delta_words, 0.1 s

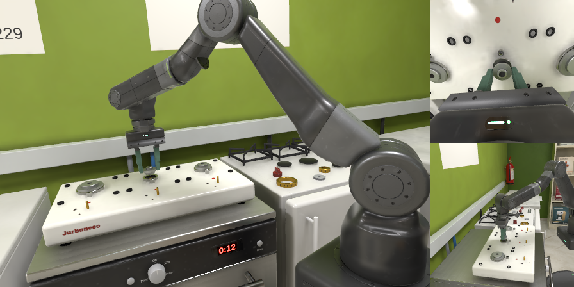R -224 257 838, 0 100 0, -93 0 -36, 41. Base. Camera 1215, -1 23 97, 100 7 0

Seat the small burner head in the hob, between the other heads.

R down 10 tipaway 0 close 10 B500500500
